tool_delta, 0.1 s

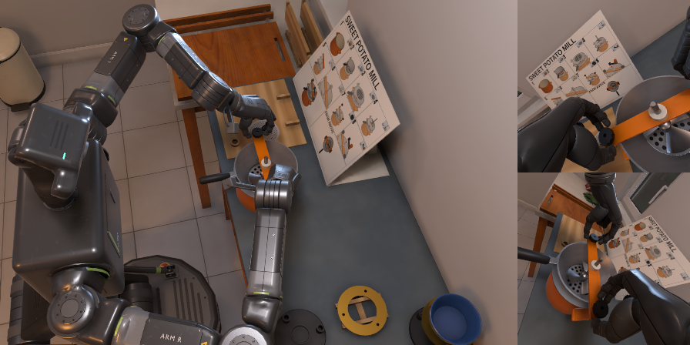R 51 1030 557, 1 100 3, 26 -3 97, 32, tips 15 23 125, 24 70 125, 7 70 125, -10 40 64, -22 40 58. L 5 1030 748, 4 100 1, -94 4 -34, 31, tips 15 -23 125, 24 -70 125, 6 -70 125, -10 -40 64, -21 -39 58. Base. Camera 1182, 1 86 52, 100 -1 0

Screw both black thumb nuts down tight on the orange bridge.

R500500500499502450499t499500500i500500500m500500500r500500502l500500501 L500500500500498449501t500500500i500501500m500500500r500500501l500500501 B500500500
